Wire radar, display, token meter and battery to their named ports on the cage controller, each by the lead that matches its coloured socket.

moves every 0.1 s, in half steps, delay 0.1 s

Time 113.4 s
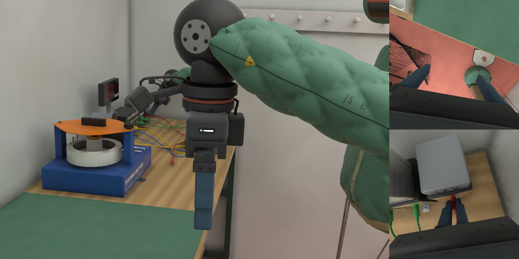C515 R448631793450586508517500599011e579557722 L509562387500600500503500600110e621550344

hold
hold
hold
hold
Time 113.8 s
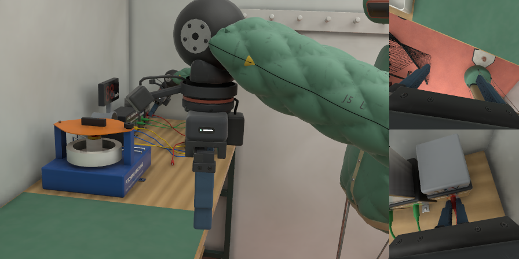C515 R448631793450586509517500598011e580557722 L509562387500600500503500600110e621550344

R502496498500500500500
hold
hold
hold
R503496497
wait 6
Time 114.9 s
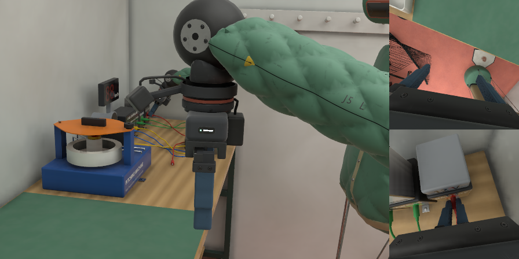C515 R448631793449586509517500599011e581557722 L509562387500600500503500600110e621551344

hold
R503494497500500500516
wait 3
R503492497
R511480495
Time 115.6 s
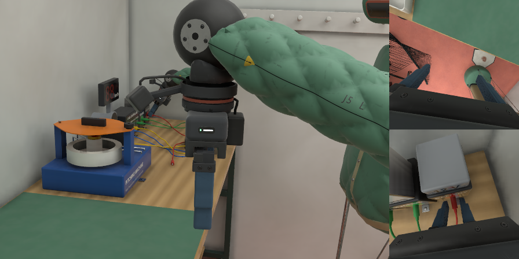C515 R448631793450586509517500598027e581557722 L509562387500600500503500600110e621551344

R523462491500498502500
R537442471500492502500
R547434445500480502503
R545448406500466502500
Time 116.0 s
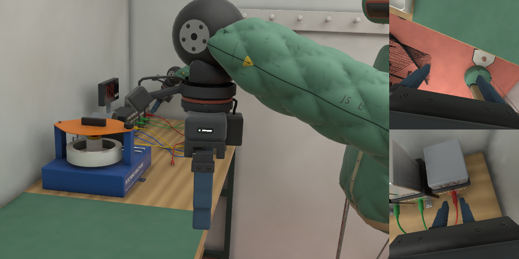C515 R452625791449586508515500599027e589553726 L509562387500600500503500600110e621551344

R537472377498456502500
R529490363498448500500
R528496359498446500500e541504509
R528498359498446500500e528500506
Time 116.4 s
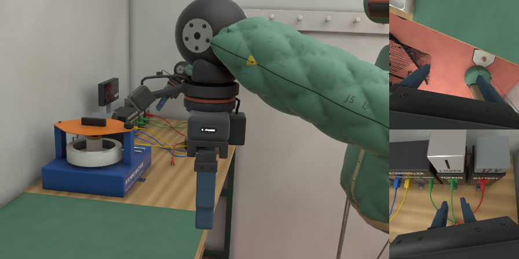C515 R460618768448585493485500599030e607553731 L510562387500600500503500600110e621550344

R530496356498446502503
R532496356498444502500
R530496358497446503500
R532498358496446501500
